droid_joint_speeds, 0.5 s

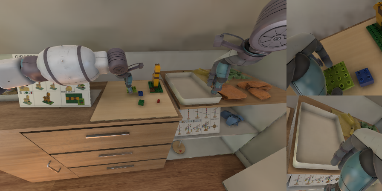R joints 152 58 -98 125 73 -85 77, 677 -209 1031, 1 0 -100, 98 -18 1, 45, tips 22 25 153, 29 90 155, 6 91 154. L joints 131 55 -92 116 57 -81 91, 770 208 904, 5 -12 -99, -92 -40 0, 33, tips 24 -21 138, 24 -94 139, 9 -55 79. Torso joints 283. Base. Camera 262 18 1247, 79 16 -59, 20 -98 0

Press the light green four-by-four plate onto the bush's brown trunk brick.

[0.00, 0.00, 0.00, 0.00, 0.00, 0.00, 0.00, 0.62, 0.000, 0.000, 0.000, 0.000, 0.000, 0.000, 0.000, 0.000, 0.000, -0.01, -0.37, 0.04, -0.27, 0.04, 0.08, -0.15, 0.85, 0.000, 0.000, 0.000, 0.000, 0.000, 0.000, 0.000, 0.000, 0.000, -0.001, 0.000, 0.000, 0.000]
